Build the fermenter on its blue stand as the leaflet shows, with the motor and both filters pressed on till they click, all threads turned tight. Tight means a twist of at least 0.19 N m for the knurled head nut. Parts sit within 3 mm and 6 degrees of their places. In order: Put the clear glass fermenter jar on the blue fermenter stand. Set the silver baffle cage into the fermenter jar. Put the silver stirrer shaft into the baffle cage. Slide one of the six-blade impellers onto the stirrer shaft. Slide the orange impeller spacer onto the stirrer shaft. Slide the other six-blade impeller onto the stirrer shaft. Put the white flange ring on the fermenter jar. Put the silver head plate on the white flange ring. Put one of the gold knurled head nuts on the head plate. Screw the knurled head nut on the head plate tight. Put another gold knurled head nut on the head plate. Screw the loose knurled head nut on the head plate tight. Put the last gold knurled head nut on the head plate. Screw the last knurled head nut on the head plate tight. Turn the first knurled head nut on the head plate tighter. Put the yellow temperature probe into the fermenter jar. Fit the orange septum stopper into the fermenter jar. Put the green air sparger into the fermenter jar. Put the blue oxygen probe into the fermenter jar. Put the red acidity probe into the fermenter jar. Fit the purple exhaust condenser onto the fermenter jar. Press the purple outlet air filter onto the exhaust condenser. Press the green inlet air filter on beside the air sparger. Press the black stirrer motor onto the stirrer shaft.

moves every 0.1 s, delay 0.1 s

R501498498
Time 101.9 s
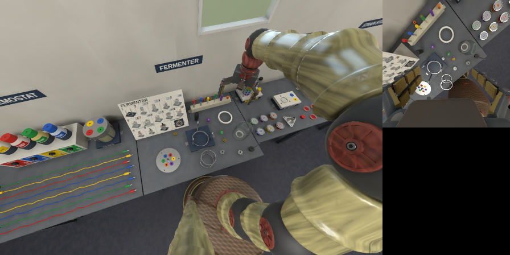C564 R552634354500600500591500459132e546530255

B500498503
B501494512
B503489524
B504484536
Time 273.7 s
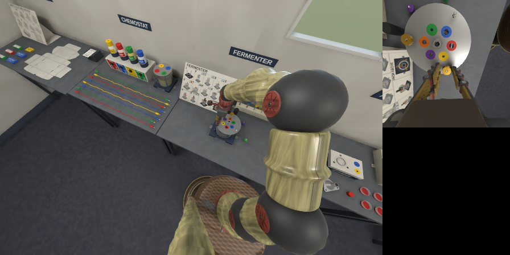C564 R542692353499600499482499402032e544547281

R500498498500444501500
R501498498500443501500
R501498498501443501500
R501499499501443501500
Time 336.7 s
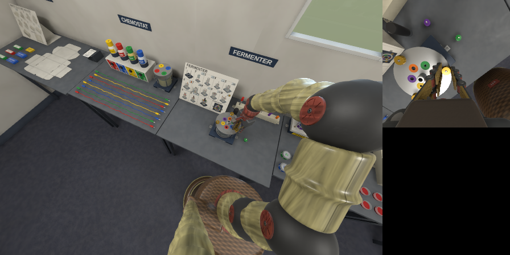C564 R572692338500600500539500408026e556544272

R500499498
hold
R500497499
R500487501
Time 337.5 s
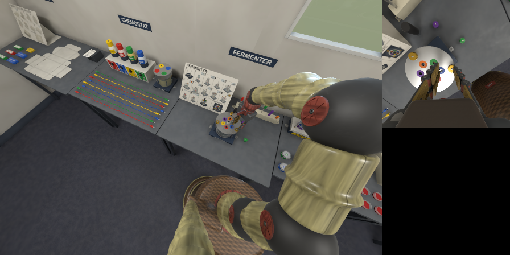C564 R571685346501600500551500414037e555542272

R495500553500467500500
R495506544501472500500
R496510532501478500500
R498515516501487500500
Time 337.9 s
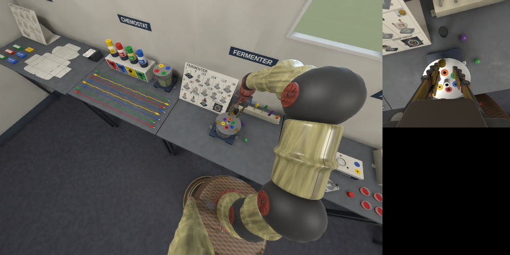C565 R568686366500600499583499445037e555549284

R500517505501495500463
R501511499
R501503499
hold
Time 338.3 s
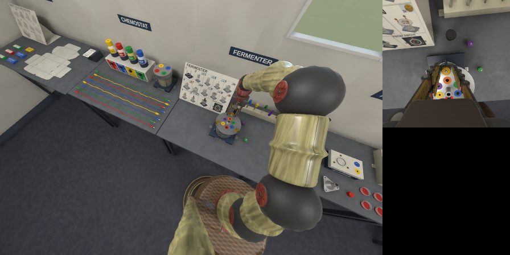C564 R568692369501600499587499452034e555554291

hold
hold
hold
hold
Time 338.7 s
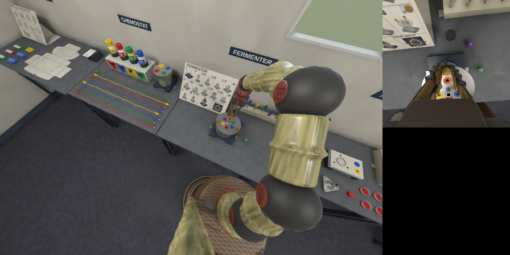C564 R568692369501600500587499451024e555554291

hold
hold
R500498499500505501500
R500498499500511500500
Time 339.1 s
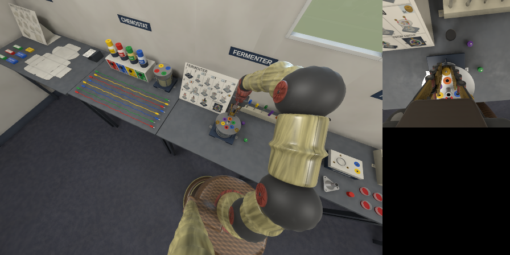C564 R568692369501600500587499451023e555554291

R500498499501518500500
R500498499501523500500
R500498499500526500500
R500498499500526500500
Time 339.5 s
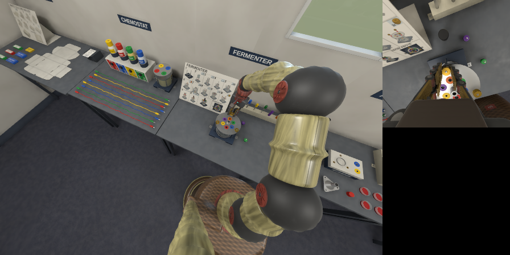C564 R568692369500600500570500429023e555554291

R499498499500526500500
R499498499500526500500
R499498499500527500500
R500498500500526500500
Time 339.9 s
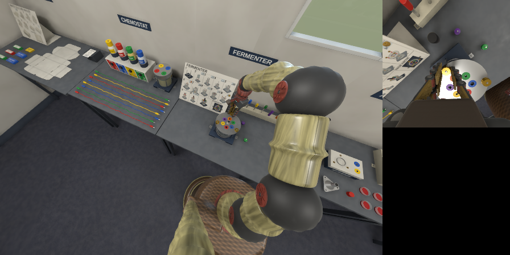C564 R568692369500600500539500408023e555554291

R500498500500520500500
R500498500500514500500
R500497500501510500500
R500497500501510500500
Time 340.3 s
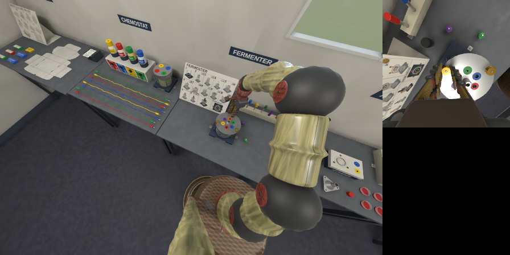C564 R568692369500600499514499401023e555554291

R501498499500497500500
hold
hold
hold
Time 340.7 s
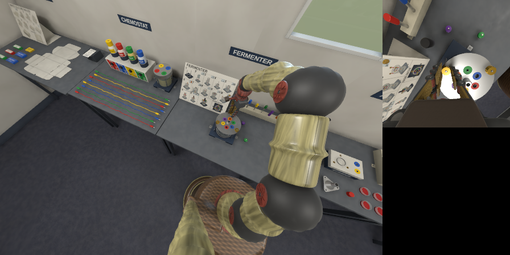C564 R568692369500600500515500401023e555554291

hold
R501498499500505500500
R501498499500510500500
R501498499500509500500
hold
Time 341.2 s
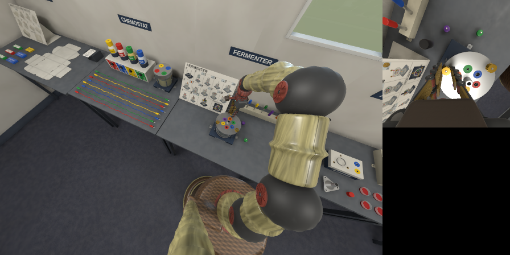C564 R568692369500600499508499400023e555554291

hold
R501498499500502500510
hold
hold
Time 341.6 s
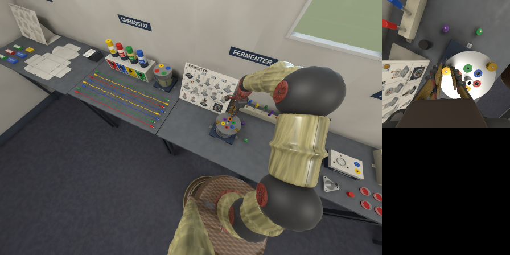C564 R568692369500600499506499400023e556554291

hold
hold
R500499498500500500500
R500497498
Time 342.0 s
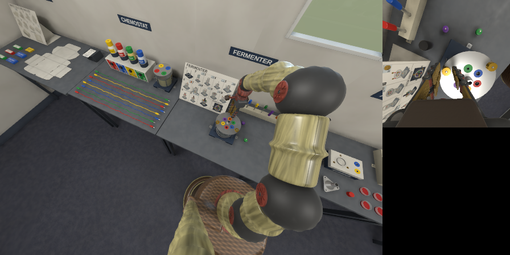C564 R568692369500600499505499400033e555554291

R500488498
R503478500
R515477506
R529484512
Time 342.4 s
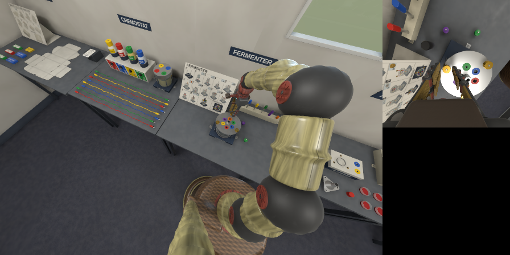C564 R569687369500600500505500400033e555552289

R540494519
R544502521500499500500
R545506520
R544505520
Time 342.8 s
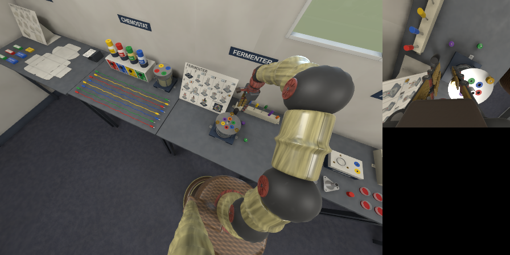C564 R586686377499600499506499400033e562556293

R543505519
R544505520501499499500
R544506520
R544506520
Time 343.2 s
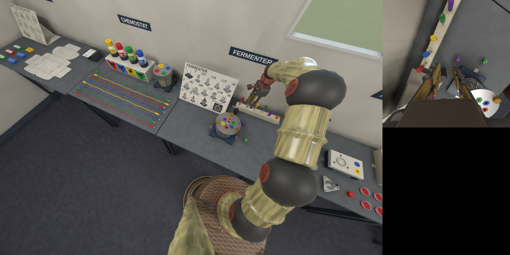C564 R605688386500600499507499400033e572564301

R541506519
R536504516
R525502511501499500500
R515500506
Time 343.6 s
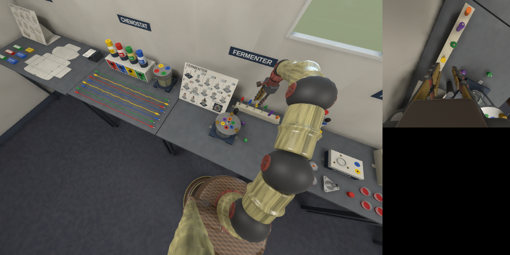C565 R621691394500600499507499400033e580575307

R507499502
hold
R501498499
hold
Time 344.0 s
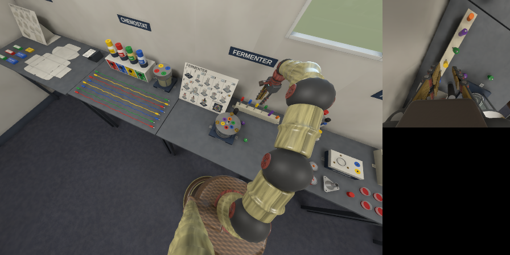C565 R623692395499600500508500400033e583578309

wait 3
R499498498
hold
hold
R500498498
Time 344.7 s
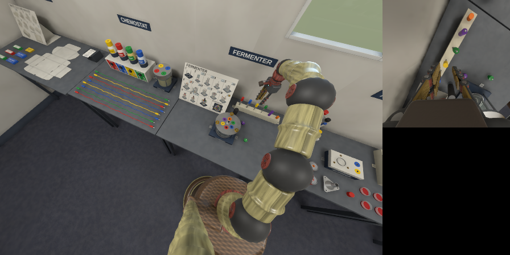C565 R623692395500600500508500400033e583578309

hold
R501499498
R501507499
R500515500500501499500
R500518500
R500515500
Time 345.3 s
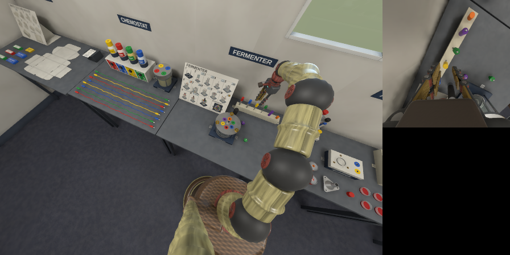C565 R623696396500600499507499400033e583581310

R500513498
R500510497
R500505498
hold
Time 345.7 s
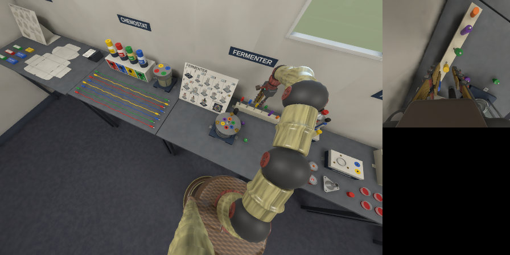C565 R623702395500600499507499400033e583583311

hold
R500499498500500500478
hold
hold
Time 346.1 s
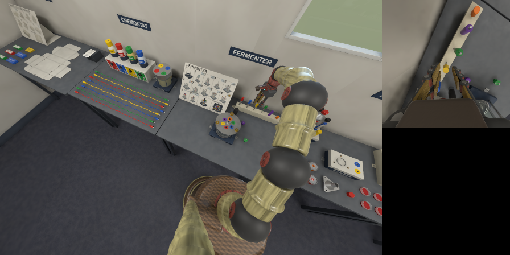C565 R623702395501600499507499400033e584583311

R501498499
hold
hold
hold
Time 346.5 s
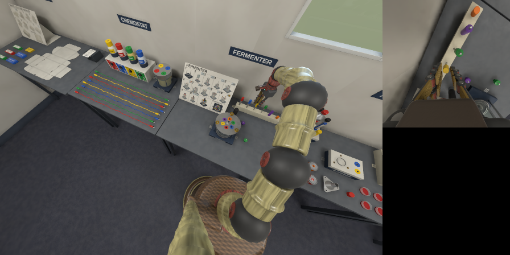C565 R623702395501600499507499400019e584583311

hold
hold
R500498499501500500494
hold
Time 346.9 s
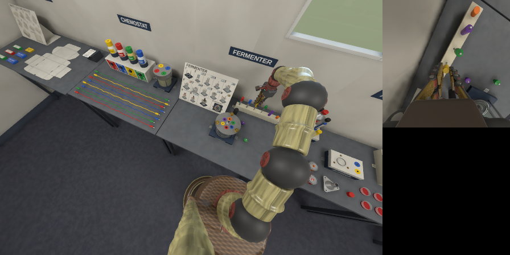C565 R623702395501600500507500400016e584583311

hold
hold
hold
hold
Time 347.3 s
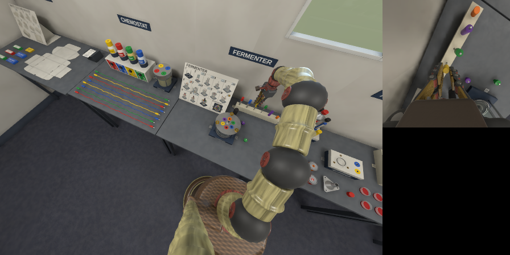C565 R623702396501600500507500400016e584583311

hold
R500487499
R500474499
R499458498
R495452495
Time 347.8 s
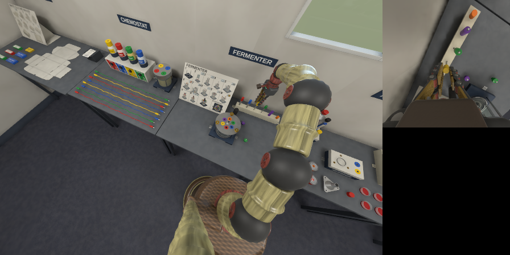C565 R623696395501600500507500400016e583581310

R483455488
R471465480
R463472475
R460474473
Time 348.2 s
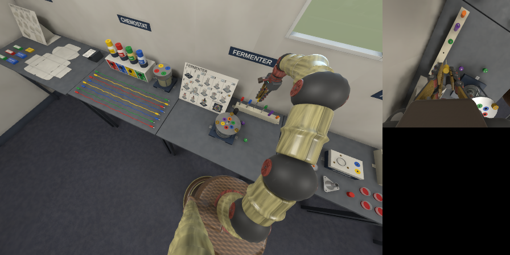C565 R614679390501600501507501400016e577567302

R459476473499500501500
R460477473
R460477473
R460477473
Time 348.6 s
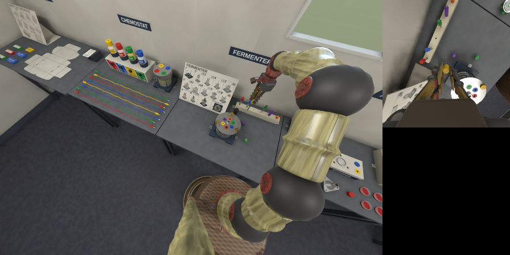C564 R597669380501600501507501400016e567554291

R459477473
R459477473
R459480472
R458484472
